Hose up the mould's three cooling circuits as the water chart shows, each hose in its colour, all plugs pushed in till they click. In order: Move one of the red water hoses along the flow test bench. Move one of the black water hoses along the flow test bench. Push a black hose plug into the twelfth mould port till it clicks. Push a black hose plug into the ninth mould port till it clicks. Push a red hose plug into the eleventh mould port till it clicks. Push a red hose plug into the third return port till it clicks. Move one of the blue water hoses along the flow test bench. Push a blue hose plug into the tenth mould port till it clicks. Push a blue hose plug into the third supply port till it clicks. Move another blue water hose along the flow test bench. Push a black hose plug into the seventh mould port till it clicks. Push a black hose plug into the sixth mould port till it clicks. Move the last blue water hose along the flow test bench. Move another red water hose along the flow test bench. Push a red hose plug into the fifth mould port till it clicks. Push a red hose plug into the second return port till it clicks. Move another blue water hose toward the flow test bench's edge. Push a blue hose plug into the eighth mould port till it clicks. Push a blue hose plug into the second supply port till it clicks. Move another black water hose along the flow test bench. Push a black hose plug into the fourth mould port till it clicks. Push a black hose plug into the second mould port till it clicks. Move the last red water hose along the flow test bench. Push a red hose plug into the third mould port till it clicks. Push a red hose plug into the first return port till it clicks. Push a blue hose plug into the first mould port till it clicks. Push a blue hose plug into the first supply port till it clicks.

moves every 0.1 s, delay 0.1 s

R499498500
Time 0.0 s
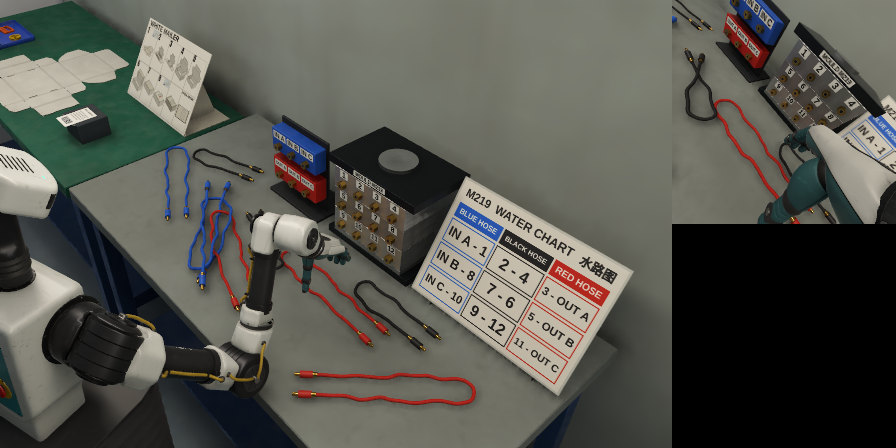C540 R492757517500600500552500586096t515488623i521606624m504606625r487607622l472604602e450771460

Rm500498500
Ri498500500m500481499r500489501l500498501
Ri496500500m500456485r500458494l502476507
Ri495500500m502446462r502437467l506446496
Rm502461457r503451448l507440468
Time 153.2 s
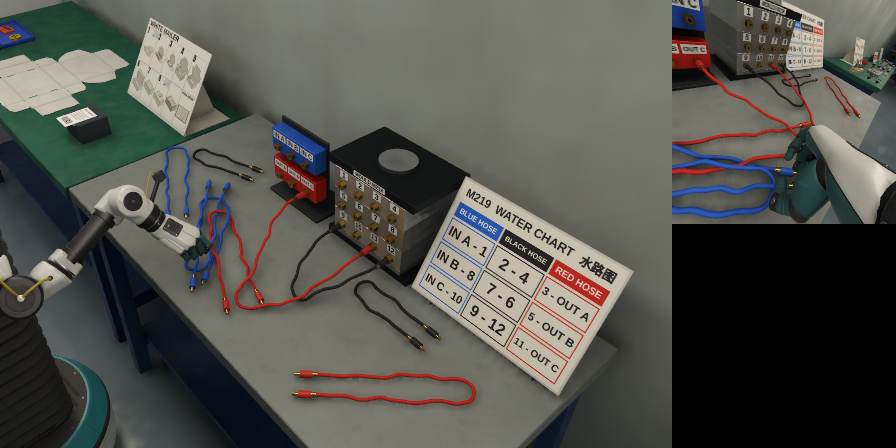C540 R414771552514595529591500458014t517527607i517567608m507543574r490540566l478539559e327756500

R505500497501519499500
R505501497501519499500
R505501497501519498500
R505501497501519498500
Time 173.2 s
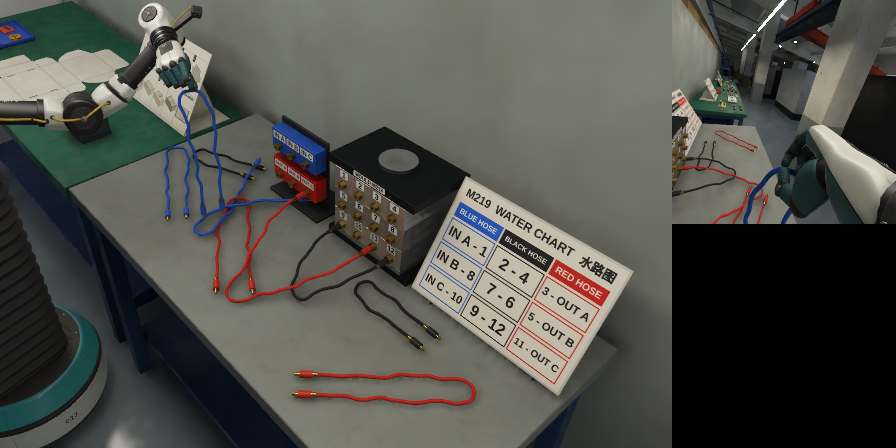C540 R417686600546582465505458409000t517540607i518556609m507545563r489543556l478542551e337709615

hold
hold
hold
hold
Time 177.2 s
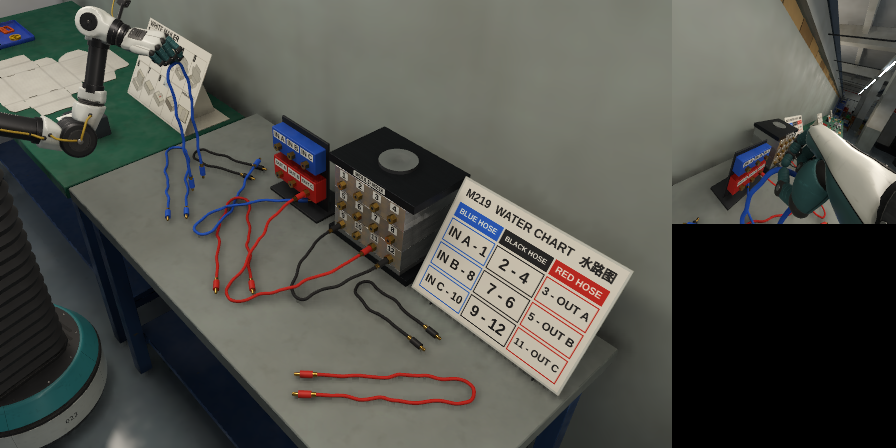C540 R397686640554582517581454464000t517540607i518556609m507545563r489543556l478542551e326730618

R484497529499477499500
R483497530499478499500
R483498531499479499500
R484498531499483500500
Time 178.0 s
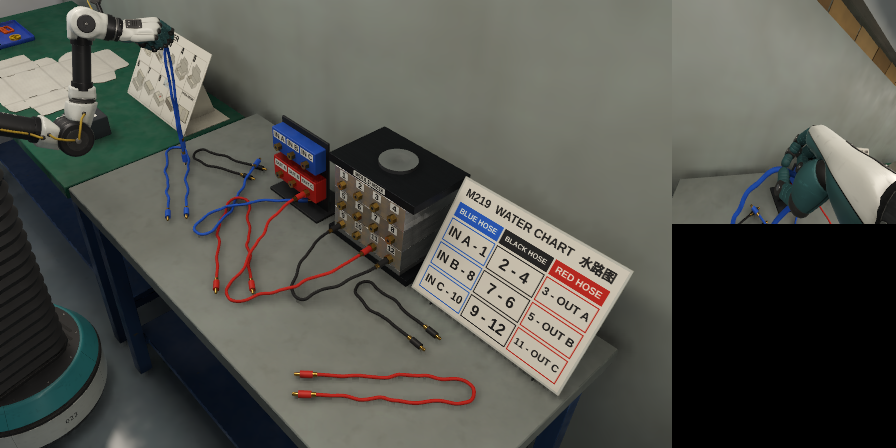C540 R386686664541583538588453508000t518540607i518556609m507545563r489543556l478542551e322731624

hold
hold
hold
R498498501
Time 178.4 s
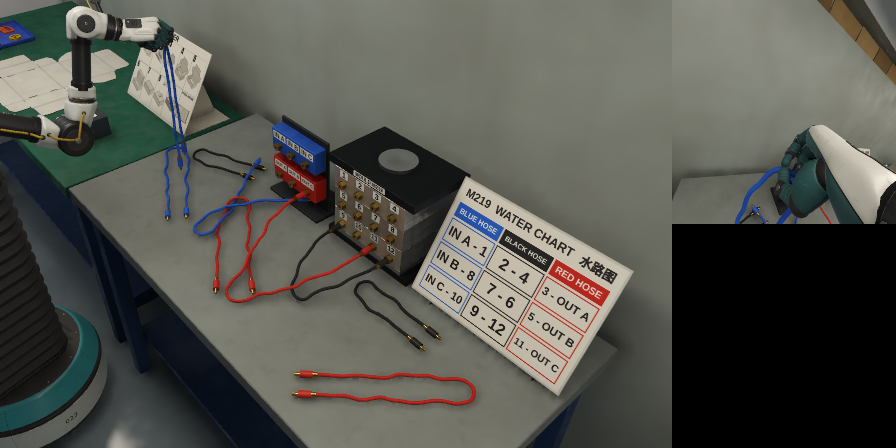C540 R386686663541583538588453508000t517540607i518556609m507545563r489543556l478542551e322731624

hold
hold
hold
hold
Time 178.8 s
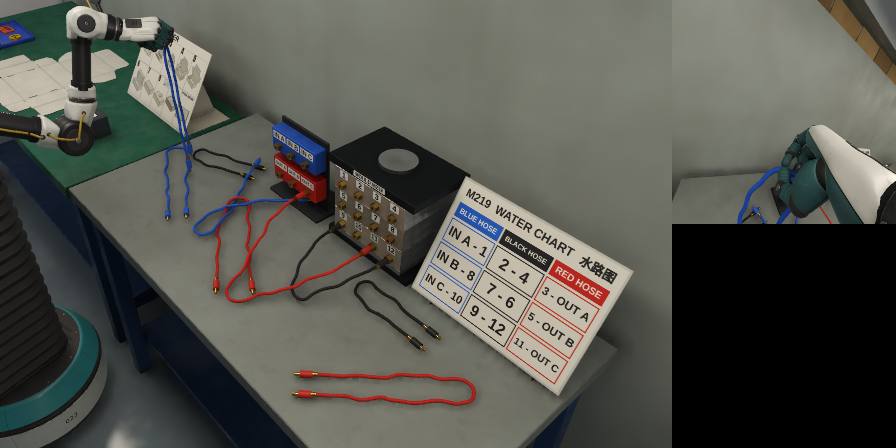C540 R386686663541583538588453508000t517540607i518556609m507545563r489543556l478542551e322731624

B500497499
B499490495
B497480491
B496471488
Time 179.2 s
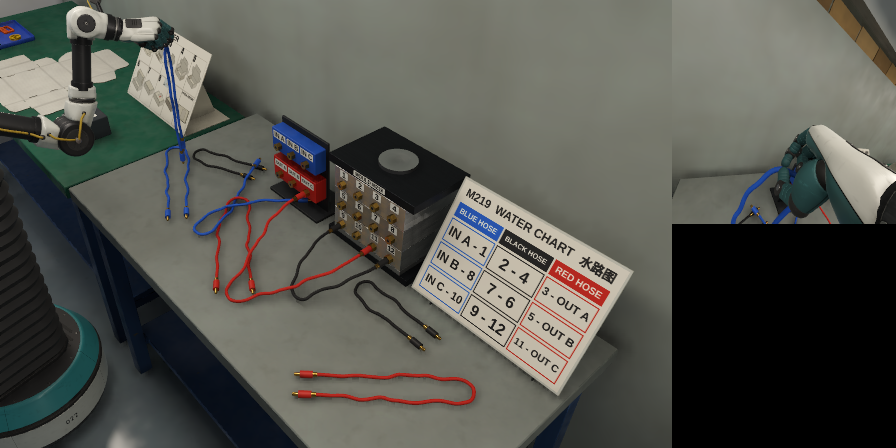C540 R388686661542583537588453507000t518540607i518556609m507545563r489543556l478542551e326731619

B495464485
B494459482
B493455480
B493453480
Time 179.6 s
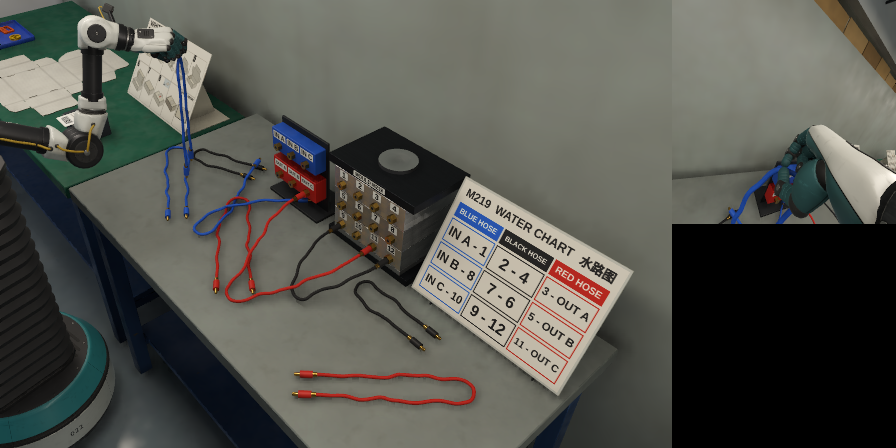C540 R403686641543583536588453503000t517540607i518556609m507545563r489543556l478542551e338731602

B492452480
B493454480
B493457481
B494462483
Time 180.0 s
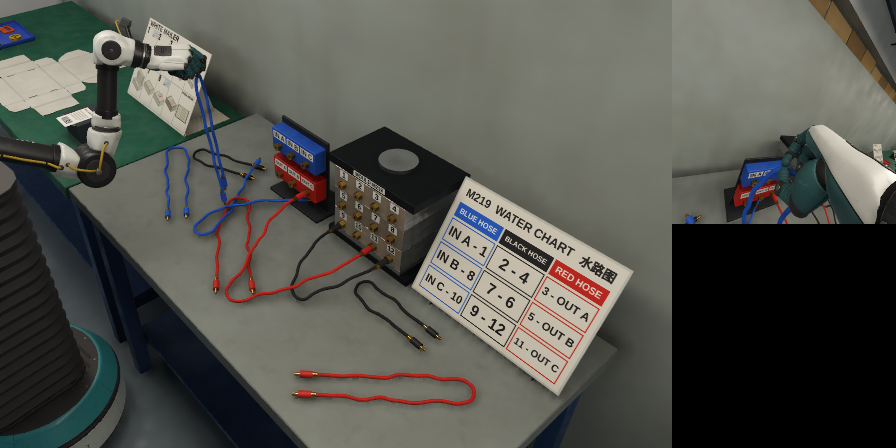C540 R418686615545583533588453497000t517540607i518556609m507545563r489543556l478542551e351731582

B495469486
B497476490
B498484494
hold
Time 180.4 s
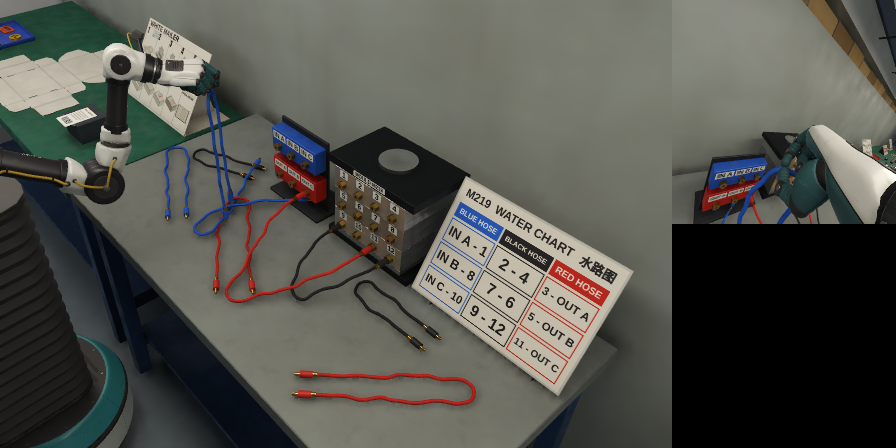C540 R427686599546583532588453494000t517540607i518556609m507545563r489543556l478542551e357731571

hold
hold
hold
hold
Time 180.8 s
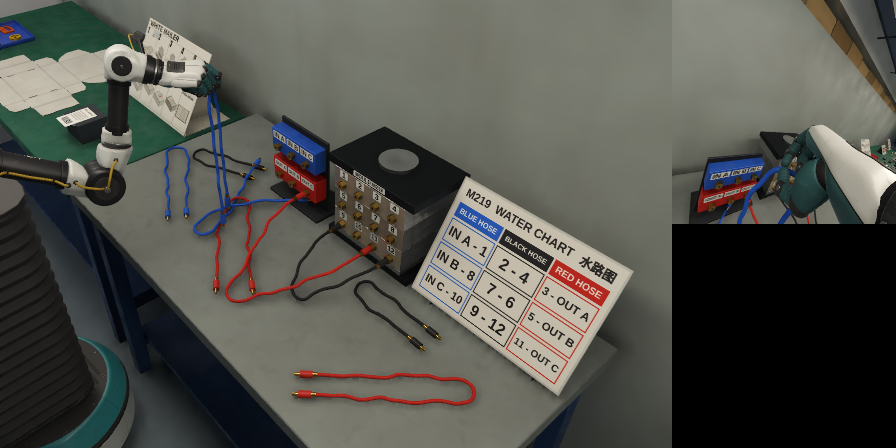C540 R427686600547583531588453494000t517540607i518556609m507545563r489543556l478542551e358731570

hold
hold
R498497501
hold
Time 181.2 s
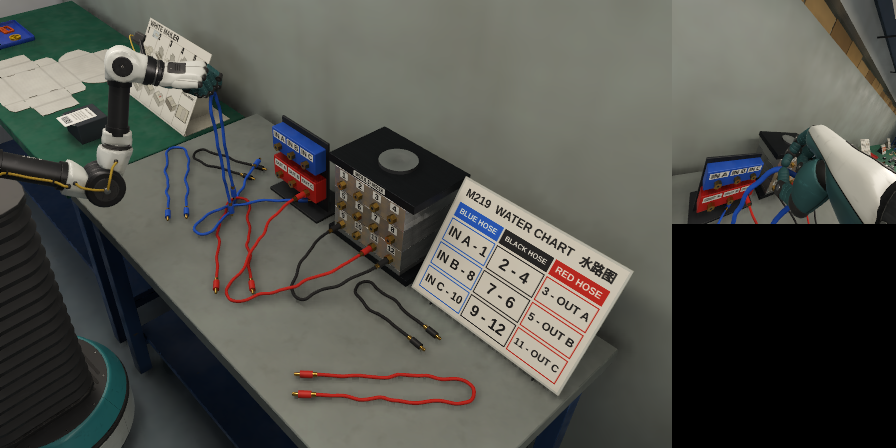C540 R428686599546583531588453494000t517540607i518556609m507545563r489543556l478542551e358731570

hold
hold
hold
R496498509500495500500
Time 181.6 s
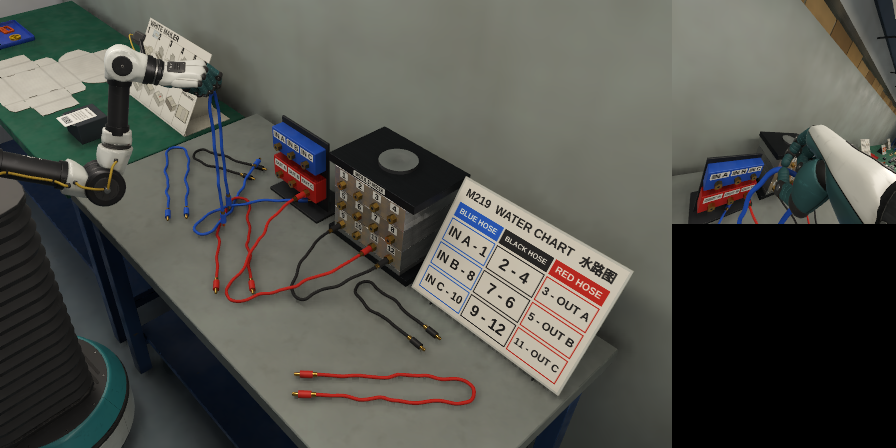C540 R427686599547583531588453494000t517540607i518556609m507545563r489543556l478542551e358731570

R493498518499490499500
R490497525499486499500
R490497527499483499500
R490497526500482499500
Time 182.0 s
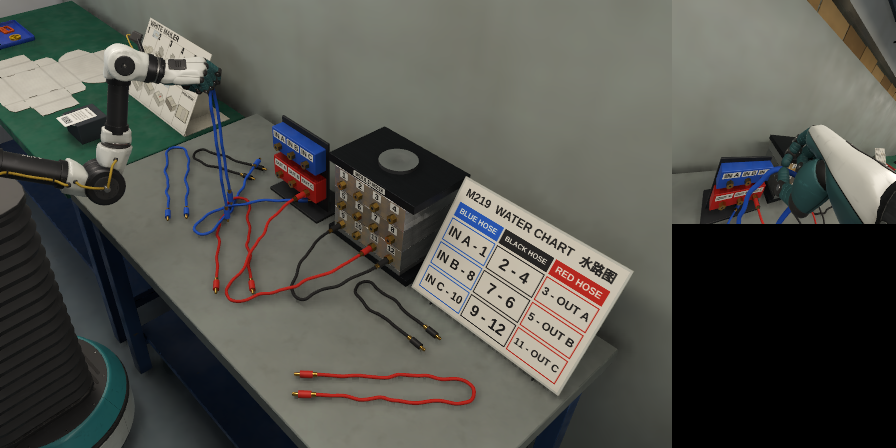C540 R425686607542583537587452508000t517540607i518556609m507545563r489543556l478542551e357731572

R491498524500482499500
R491498524500481499500
R492498524500481499500
R492498524500481499500
